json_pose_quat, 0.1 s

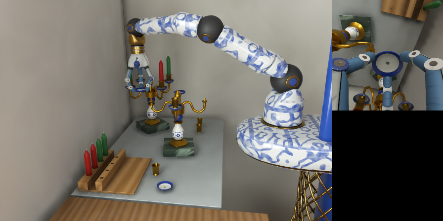R 638 -50 1091, -2 1 -100, 96 -29 -3, 51, tips 0 -33 146, 29 16 146, -30 17 146. Base. Camera 258 1178 1395, 21 -93 -30, -98 -21 -3
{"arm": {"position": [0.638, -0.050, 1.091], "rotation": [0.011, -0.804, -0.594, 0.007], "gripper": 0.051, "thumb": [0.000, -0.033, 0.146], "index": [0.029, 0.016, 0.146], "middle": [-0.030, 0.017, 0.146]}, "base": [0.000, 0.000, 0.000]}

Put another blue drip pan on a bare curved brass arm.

{"arm": {"position": [0.607, -0.055, 1.124], "rotation": [0.013, -0.803, -0.596, 0.011], "gripper": 0.036, "thumb": [0.000, -0.024, 0.144], "index": [0.017, 0.010, 0.142], "middle": [-0.018, 0.010, 0.143]}}
